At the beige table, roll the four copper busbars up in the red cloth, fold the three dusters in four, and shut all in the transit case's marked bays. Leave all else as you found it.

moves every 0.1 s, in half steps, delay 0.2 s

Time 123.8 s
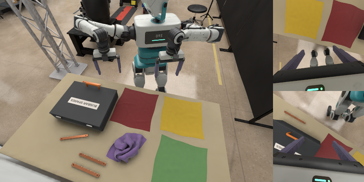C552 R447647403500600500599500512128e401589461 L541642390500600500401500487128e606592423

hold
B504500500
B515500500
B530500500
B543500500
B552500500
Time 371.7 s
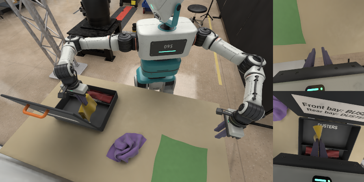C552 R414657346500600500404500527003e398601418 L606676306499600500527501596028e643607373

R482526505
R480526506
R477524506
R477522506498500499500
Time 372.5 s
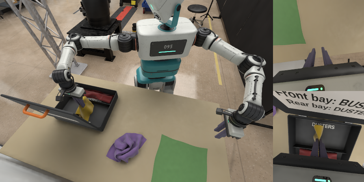C552 R405668349501600499404501527003e398601423 L606676306499600500527501596028e643607373

R471516507497500493500
R473516509497500493500
R473516509497500491500
R471516507498500492500
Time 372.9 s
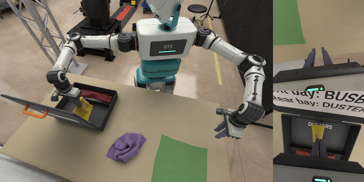C552 R399671350506600498404506527003e398601426 L606676306499600500527501596028e643607373

R472518506498500492500
R474518507497500493500
R474518507497500493500
R474518507497500491500
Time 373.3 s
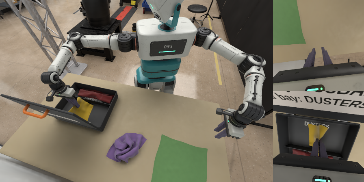C552 R394675352512599497404513527003e398601428 L606676306499600500527501596028e643607373

R474520507497500491500
R474520507497500491500
R477518506498500489500
R477518506498500489500
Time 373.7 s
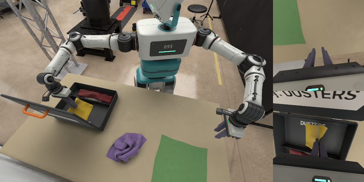C552 R387679354520598494406521526003e398601428 L606676306499600500527501596028e643607373

R474518507497500491500
R474518507497502491500
R477520506496500488500
R477518506497500486500
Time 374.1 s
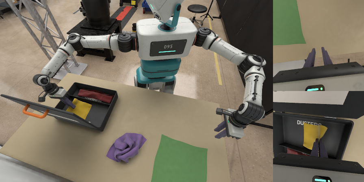C552 R382683355528596492408529526003e398602425 L606676306499600500527501596028e643607373

R477518506498500489500
R480516506497500491500
R485512505498500492500
R489506502499500494500
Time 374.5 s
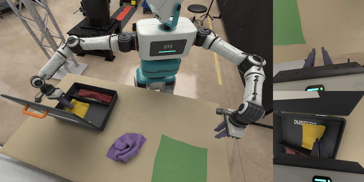C552 R377688356537592489411538525003e398603419 L606676306499600500527501596028e643607373

R493504500
R497502501498500499500
hold
hold
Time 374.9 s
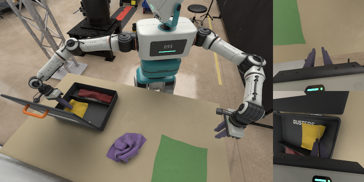C552 R375689357540591489412542524003e398603415 L606676306499600500527501596028e643607373

hold
hold
R500500500501500498513
R497500501
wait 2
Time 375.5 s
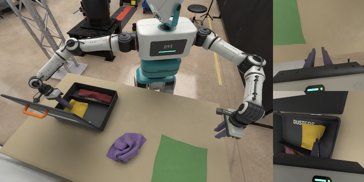C552 R375689357541591488413542524003e398603414 L606676306499600500527501596028e643607373

hold
hold
hold
hold
hold
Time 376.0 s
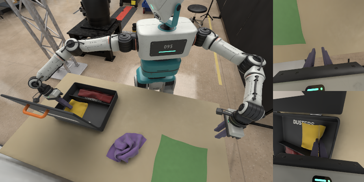C552 R374689357541591488413542524003e398603414 L606676306499600500527501596028e643607373

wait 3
R497496501501500503500
R494490501501500506500
R491486503502500508500
R487484506504500512500
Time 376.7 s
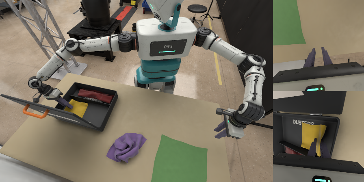C552 R374689357540591489412542525016e398603414 L606676306499600500527501596028e643607373

R482484505506500520500
R481486504506500523497
R483486503505500525500
R488482504506500523500
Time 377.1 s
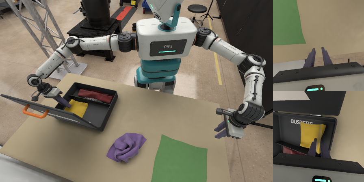C552 R371685358530595492409531526016e398602419 L606676306499600500527501596028e643607373

R493468503506500520500e500502522 Le498500499
R497458501505500518500e500504522
R500456500503500514500
R507458500503498509503
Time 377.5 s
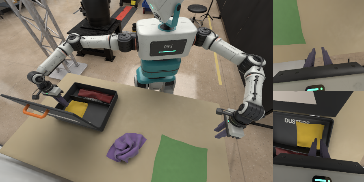C552 R368680359513599496405514527013e398602425 L606676306499600500527501596028e643607373

R517458499503496507500
R528460497503496507505
R535464497503494507500
R538468496502492504500
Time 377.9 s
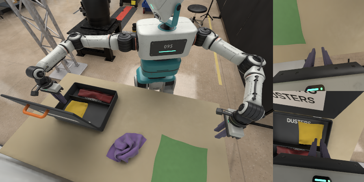C552 R369672359505600498404505526013e398601428 L606676306499600500527501596028e643607373

R540476497501492503500
R540484497502492501503
R541488496500492500500
R540492493501490498500
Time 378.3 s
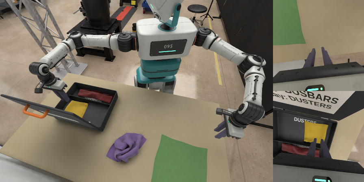C552 R378664358500600499402500520018e399601431 L606676306499600500527501596028e643607373

R539494495501490498500
R542496494500490500500e498504499
R544496495500490500500e497508501
R544496495499490497503
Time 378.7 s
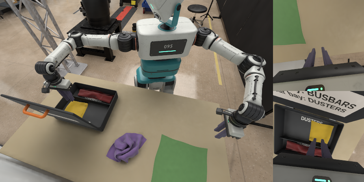C552 R386662357500600500401500514021e399600431 L606676306499600500527501596028e643607373

R547496495499488497500
R548496493500488500504
R549498491500488500500
R546498492501488498500
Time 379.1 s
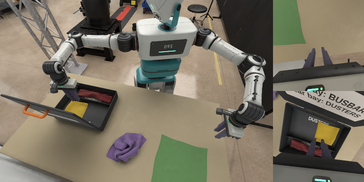C552 R396661356500600500400500507021e399601431 L606676306499600500527501596028e643607373

R540498493501488498500
R534500496500490500500
R524500496500494500500
R514500497
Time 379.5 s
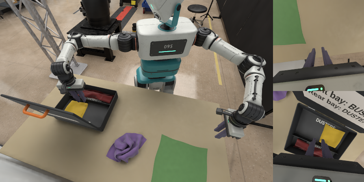C552 R407660354500600500400500496025e398601428 L606676306499600500527501596028e643607373

R506500499501498498500
hold
hold
R509500501500498500500
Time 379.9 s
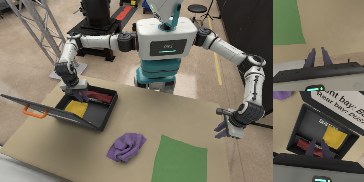C552 R411660353500600500400500493025e398601427 L606676306499600500527501596028e643607373

R520500499500496500500
R535500497498492499500 L499500497
R551500495498488499500 L498500496
R569500493500482500500 L496500495
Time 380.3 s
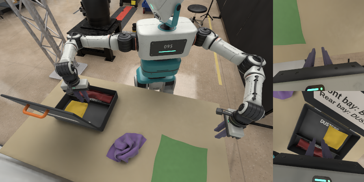C552 R413660353500600500400500491025e398601426 L606676306499600500527501596028e643607373

R583500490500478500500 L494500494
R589500489500478500500 L494502494
R590500487500478500497 L493502493501502498497
R591500485500478500500 L493502493
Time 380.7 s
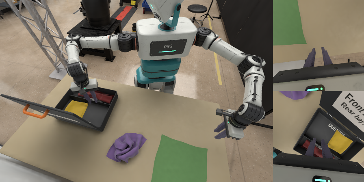C552 R427660351500600499402500478025e398601420 L606676305499600500527500596028e642607372

R590500483501478498500 L494502491
R590500480501476498500 L492502490
R588502479499476497500e523496422 L489504491e492500495
R586502478498476499500 L489504491e487506491
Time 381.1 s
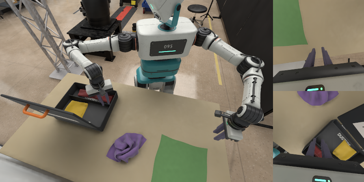C552 R445660348499600500407499464022e400601405 L604677304500600500528500596028e639607370

R586502475498476499497 L490502489500502500495e485502490
R588508472501476498500 L490504489e485502490
R586512470501476498500 L486504488
R587516469498474499500 L484504487
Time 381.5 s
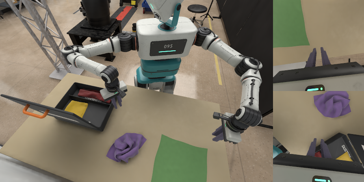C552 R467660343500600499417499445019e406600387 L602677302500600500528500596020e636608368

R586518468498474499496 L487504487500500500496
R585520465498474499500 L484504487
R583524464498476499500 L483506486500500500497
R581526464499476497500 L483506486
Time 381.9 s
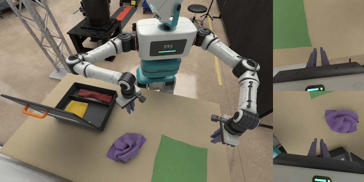C552 R486664336500600500429500430015e419601369 L599678299500600501529499596016e632609366

R580528462499476497495 L484508485
R580528462498478499500 L484508485
R577528462498480499500 L484510485500502500495
R577530459498482499500 L482510484
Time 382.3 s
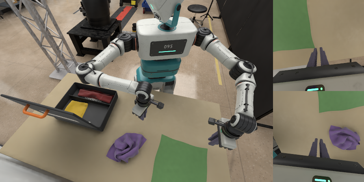C552 R504669327500600500443501418010e435604356 L595680296500600501529499596013e627609363

R577534452498482499490 L479512484498502499494
R577540448498484499500 L479518484
R575542444498486499500 L482522484500502500500
R562544450498486499500 L482524484
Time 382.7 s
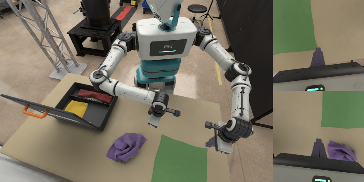C552 R522676318500600501456501410000e453607347 L591682292500600501530499595000e620610361

R546544459498488499500 L483524486
R528538473498492499500 L488524492
R511530483 L493522496
R504520491497498498500 L497516498
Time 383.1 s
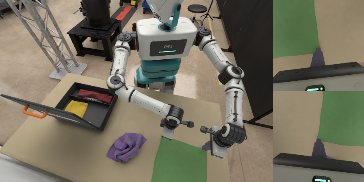C552 R536686307500600501466501406000e471612345 L587687289500600501531499595000e612613359

R501512496 L497508498
R499506497
L500502500
hold
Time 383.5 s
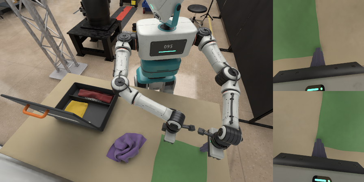C552 R537691305501600500468500405000e474614345 L586691288500600501531499595000e610614359

hold
R500502500 L500504500
R500506500 L500506500
R500510500 L500508500500502500500
